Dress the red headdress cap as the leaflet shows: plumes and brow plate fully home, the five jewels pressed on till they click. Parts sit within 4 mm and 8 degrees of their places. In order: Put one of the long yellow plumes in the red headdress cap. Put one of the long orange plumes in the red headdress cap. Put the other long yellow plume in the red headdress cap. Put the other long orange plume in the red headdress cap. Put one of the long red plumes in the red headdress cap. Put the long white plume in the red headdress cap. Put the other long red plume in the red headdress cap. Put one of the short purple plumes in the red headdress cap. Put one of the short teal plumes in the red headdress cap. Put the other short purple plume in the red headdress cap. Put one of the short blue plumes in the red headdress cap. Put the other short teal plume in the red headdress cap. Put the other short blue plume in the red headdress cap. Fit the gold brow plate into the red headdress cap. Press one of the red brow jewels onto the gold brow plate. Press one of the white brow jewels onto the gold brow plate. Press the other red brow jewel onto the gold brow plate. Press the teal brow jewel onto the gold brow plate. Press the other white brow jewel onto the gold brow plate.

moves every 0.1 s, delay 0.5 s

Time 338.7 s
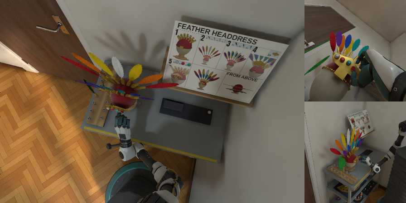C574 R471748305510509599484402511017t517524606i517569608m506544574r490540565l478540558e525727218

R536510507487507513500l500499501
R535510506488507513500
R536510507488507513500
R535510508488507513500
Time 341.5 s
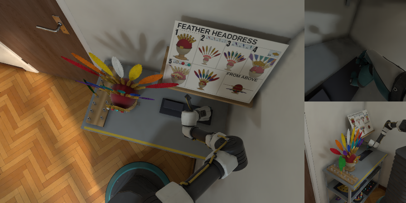C574 R579779317502597522599495511017t517525607i517569607m506544574r490540566l478539559e570672254

R502505498
hold
hold
hold
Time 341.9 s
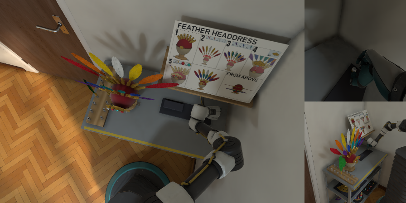C574 R592783318503598521600498497017t517525607i517569607m506544574r490540566l478539559e569679251

hold
hold
R498497499
R498496499
hold
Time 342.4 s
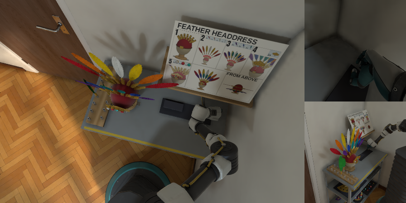C574 R593785318504598521600496497017t517525607i517569607m506544574r490540566l478539559e568683249

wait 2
R498498497500501500500
R497499495
R497501496
R498503498
R499503499
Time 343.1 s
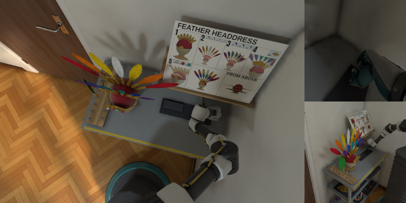C574 R593785318504598521600496497017t517525607i517569607m506544574r490540566l478539559e568682249

R499504499
R499505499
R499505500
R498504499
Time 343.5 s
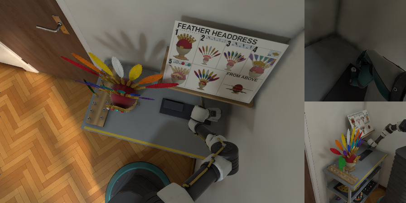C574 R592786317504598521600496496017t517525607i517569607m506544574r490540566l478539559e568684248

R498503499
hold
hold
hold
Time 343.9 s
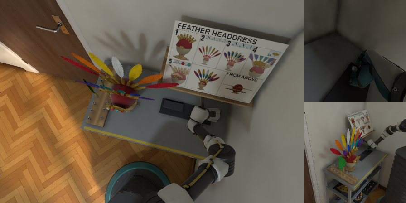C574 R592789317504598521600496496017t517525607i517569607m506544574r490540566l478539559e566689246

Rt501505500i501495500
hold
Ri500495500
Rt500502500i500495500
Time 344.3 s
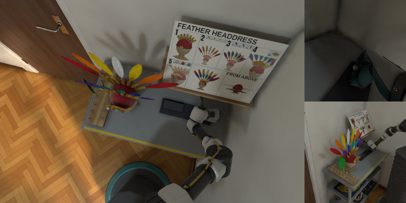C574 R592791317504598521600496496017t517525607i517569607m506544574r490540566l478539559e565691246

Ri501495500
Rt500502500i501495500
Rt500499499i500499499
Rt500502498i500498498m500500499r500500499l500500499
Rt500505497i500496497m500500497r500500497l501500497
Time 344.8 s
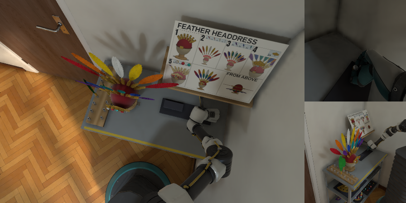C574 R592791317504598521600496496009t518530607i518563608m507544574r490540566l478539559e565691246

Ri501496498
R499497499t501505498i501494498m500500497r500500497l501501497
R499495499m500500497r500500497l501501497
R499491500m500500497r500500497
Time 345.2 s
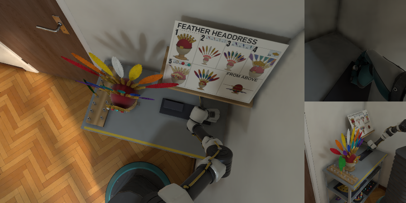C574 R592791317504598521600496496007t517530606i518561607m507544573r490540565l478539559e565691246

R499489500m500500497r500500497l500500498
R499490499
Ri501493497m500500497r500501497l500500498
hold
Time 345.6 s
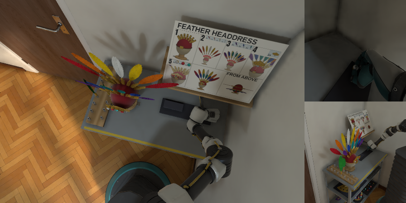C574 R592790317504598521600496496006t518531606i518561608m507544570r490540562l479540555e565690246

Rm500500497l500501498
hold
R495493500499499501500m500501498r499501499l500501499
R487487499499498502500
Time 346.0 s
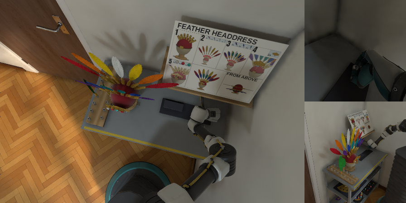C574 R592787317504598521600496496006t518532606i518561608m507544566r490540558l479540553e567686247

R477484497499495501500
R470486495500490499500r500502499l500501500
R468490496501485497500
R469492497502483495500
R470493497503483494500
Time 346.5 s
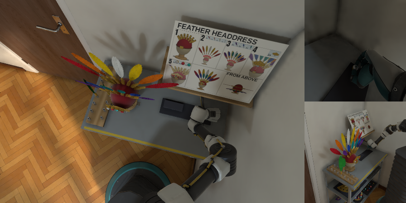C574 R591786317503598520600497497006t518532606i518561608m507545563r490541557l478541551e568681249

R471494497504483494500
R470493498506483495500
R470493497507484495500
R470493497508485494500
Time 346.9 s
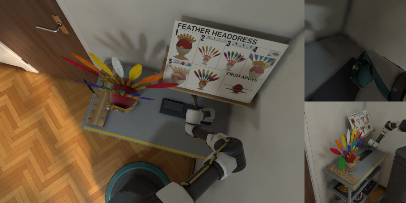C574 R579781315502598521599495514006t518532606i518561608m507545563r490543556l478542551e571675250

R469493497509485494500
R469492496509485493500
R468491496509486492500
R468491496510487492500
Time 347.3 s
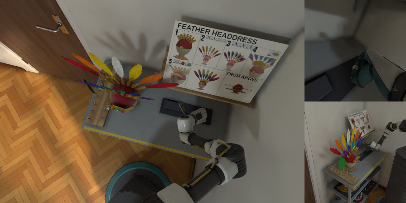C574 R565779314505595530590483540006t518532606i518561608m507545563r490543556l478542551e572680243

R467491496510487491500
R467490495510487490500
R467489495511488490500
R467489494511489489500
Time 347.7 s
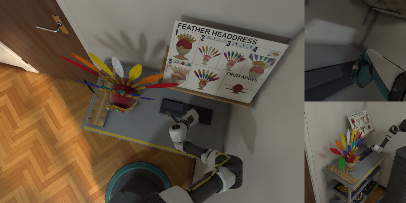C574 R554776313506591542579470554006t518532606i518561608m507545563r490543556l478542551e571690233

R467489494511490489500
R467488494511491489500
R467488494511491488500
R466488493511491488500
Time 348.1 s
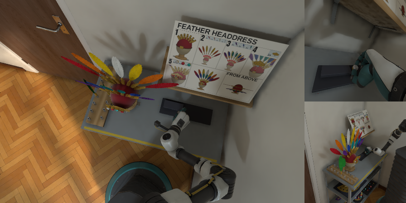C574 R540772312509582556562451561006t518532606i518561608m507545563r490543556l478542551e566701224

R466488493511492488500
R467488493512492488500
R467488493512493488500
R466488492512493488500
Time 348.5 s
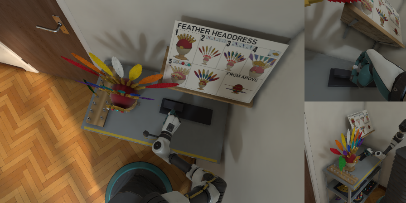C574 R526767310513570570544432559006t518532606i518561608m507545563r490543556l478542551e558709217

R465487492512493488500
R465487492512493488500
R465488492513493488500
R465488492513494488500
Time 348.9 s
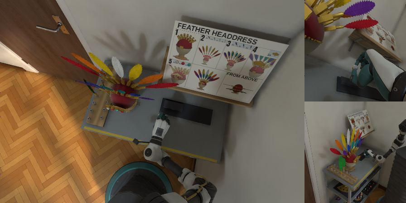C574 R512762307516554583523416550006t518532606i518561608m507545563r490543556l478542551e550716213

R465488493513494489500
R464487494514493490500
R464488494514493490500
R465488497512494492500
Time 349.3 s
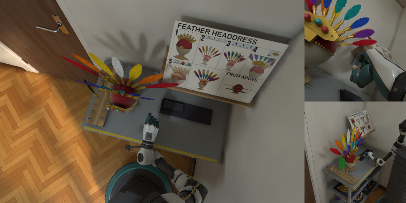C574 R497756304516535592502406535006t518532606i518561608m507545563r490543556l478542551e542720212

R467488502510494495500
R476490508508495498500
R488494513
R495497513
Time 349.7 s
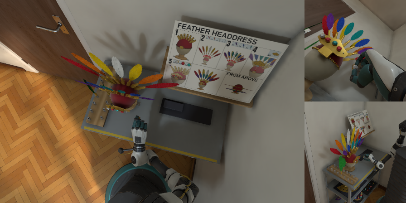C574 R482750301511513599484402514006t518532606i518561608m507545563r490543556l478542551e534724215

hold
Rt499504498
R500498499
hold
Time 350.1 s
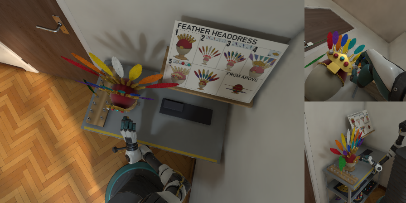C574 R470745304504498600478403499006t518532606i518561608m507545563r490543556l478542551e528726220

R500499500501498500500
R500501501502496500500
R500501502502497500500
R500499504502499500500
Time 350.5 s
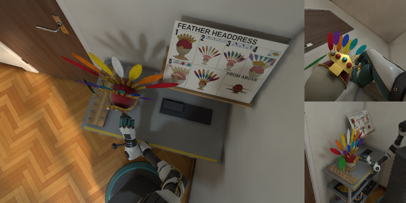C574 R469745305504498600478402499006t517532606i518561608m507545563r490543556l478542551e527726221

R500498504
R500498504
R500499504
R500499505
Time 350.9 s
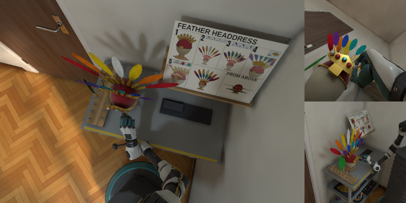C574 R470746306501496600478402496006t517532606i518561608m507545563r490543556l478542551e528725223

R500499503
hold
hold
Rt501509496i502488494m500500501r500500501l501499501
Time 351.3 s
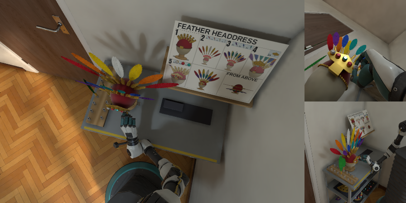C574 R470746308500495600478403495006t517532606i518561608m507545563r490543556l478542551e527725224

Rt502516492i504483489
R500499501t502518491i504481488
Rt502519490i504480488r500500499
R500499502t503519490m500500499l500501499
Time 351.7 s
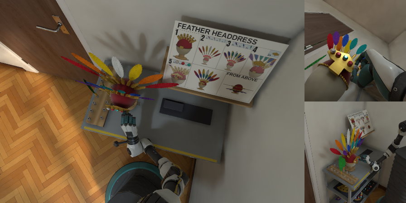C574 R470746308500495600478403495006t517532606i518561608m507545563r490543556l478542551e527725225

R500499504i504480487
R500499505
R501499507
R501499509
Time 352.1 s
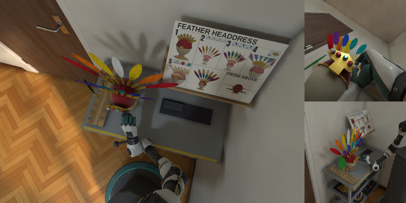C574 R470746309500495600478403495006t517532606i518560608m507545564r490543557l479541552e527725225

R501498510
R502498512
R502498514
R502498514t503520490i504480489
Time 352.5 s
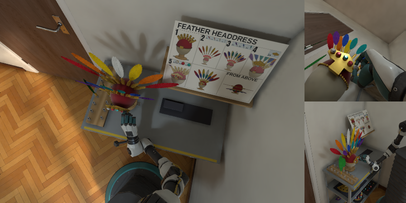C574 R471746309500495600478403495006t517532606i518560608m507545563r490543556l478542551e527725225

R499500502
R499499501
hold
hold
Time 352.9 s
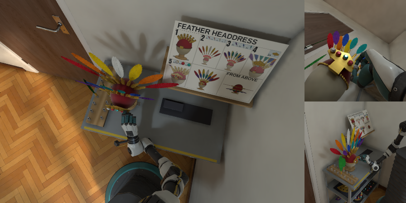C574 R471746310500495600478403495006t518532605i518561607m507545563r490543556l478542551e527725226

hold
hold
R499499500500500500500
hold
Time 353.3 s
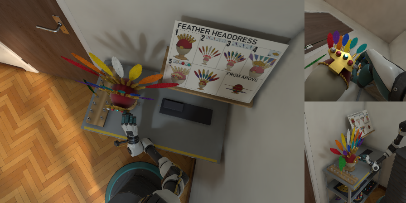C574 R471746309500495600478403496006t518532606i518561608m507545563r490543556l478542551e527725225

hold
hold
R499499499
hold
hold
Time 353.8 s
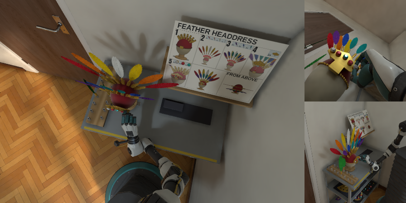C574 R471746309501496600478402496005t518532606i518560609m507545563r490543556l478542551e528725225

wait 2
Rt501511494i502488493
Rt500501500i500499500
Rt500498500i500502500
Rt500496500i500504500
Rt500495501i500504500
Rt500497500i500502500
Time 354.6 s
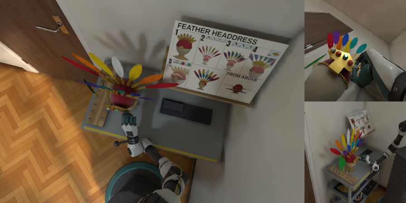C574 R471746309501496600478402496005t518532606i518560609m507545563r490543556l478542551e528725225

Rt500500499
Ri499501499m500500501
R499498497t499492501i498511499m500499505r500499502l500499501
R500497490t497485508i497520508m500498507r500498506l501498505
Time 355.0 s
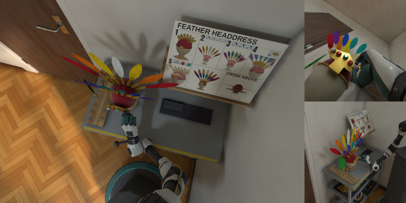C574 R471746309501495600478403496010t518529607i518564609m507545563r490543556l478542551e528725225

R505495482501500499500t497486508m500499507r500499504l500498504
R516492477t497489506i499509505m500500506r500499503l501498506
R525490475501501499500t499494503r500498503
R529488473502501499500t500497501m500500503r500498504l501500504
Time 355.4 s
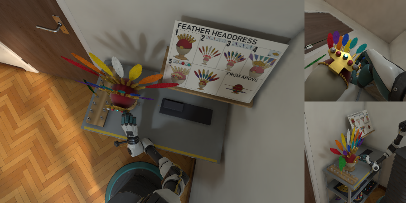C574 R471746309500495600478403496015t517526606i517568608m507545564r490543556l478542551e528725225

R528487473l500500502
R523487478501500499500r500500502
R516489484r500501501
R506494492r500501501
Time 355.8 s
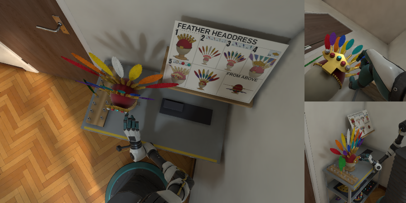C574 R477743300501495600477403495039t514510615i515585616m507543573r490540562l479539558e536723218

R500498498
hold
hold
hold
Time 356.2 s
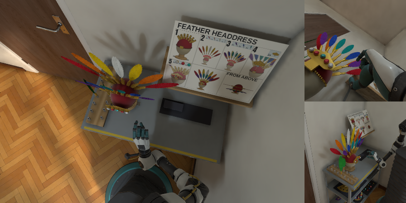C574 R488738290501494600476403494040t515509615i515585616m507543574r490539565l479539560e548717213

hold
R499500500
hold
hold
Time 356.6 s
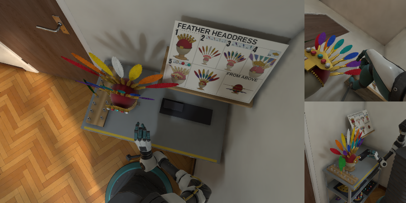C574 R489738290501493600476403494040t515509615i515585616m507543574r490540566l479539560e548717212

hold
hold
hold
hold
hold
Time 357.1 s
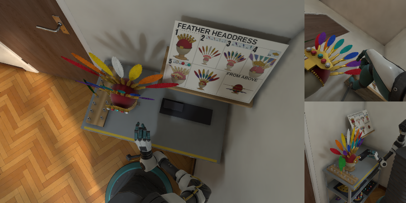C574 R489738290501493600476403494040t515509615i515585616m507543574r490540566l479539560e548717212

hold
hold
hold
hold
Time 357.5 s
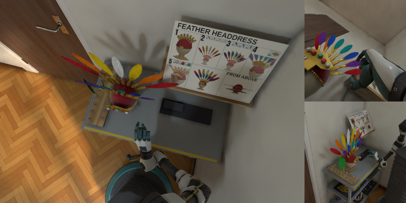C574 R489738290501493600476403494040t515509615i515585616m507543574r490540566l479539560e548717212

hold
hold
